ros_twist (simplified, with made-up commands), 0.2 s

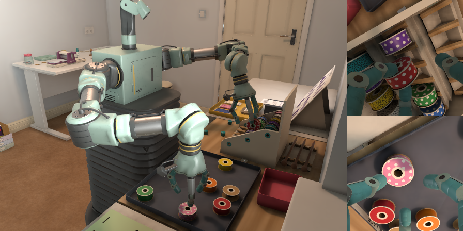R 540 -339 72, -1 5 -100, -59 81 5, 56, tips 0 -36 147, 31 18 147, -31 18 146. L 552 123 146, 38 -9 -92, -93 -7 -37, 46, tips 0 53 147, 18 -10 149, -17 -10 148. Base. Camera 862 -910 594, -51 77 -39, 83 55 1

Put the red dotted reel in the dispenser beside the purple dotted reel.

right_twist: {linear: {x: 0.005, y: -0.020, z: -0.009}, angular: {x: -0.06, y: 0.00, z: 0.02}}
right_gripper: {position: 0.056}
right_thumb: {thumb_x: 0.000, thumb_y: 0.000, thumb_z: 0.000}
right_index: {index_x: 0.000, index_y: 0.000, index_z: 0.000}
right_middle: {middle_x: 0.000, middle_y: 0.000, middle_z: 0.000}
left_twist: {linear: {x: 0.005, y: 0.002, z: -0.009}, angular: {x: 0.00, y: 0.00, z: 0.00}}
left_gripper: {position: 0.031}
left_thumb: {thumb_x: 0.000, thumb_y: 0.000, thumb_z: 0.000}
left_index: {index_x: 0.000, index_y: 0.000, index_z: 0.000}
left_middle: {middle_x: 0.000, middle_y: 0.000, middle_z: 0.000}
cmd_vel: {linear: {x: 0.000, y: 0.000}, angular: {z: 0.00}}
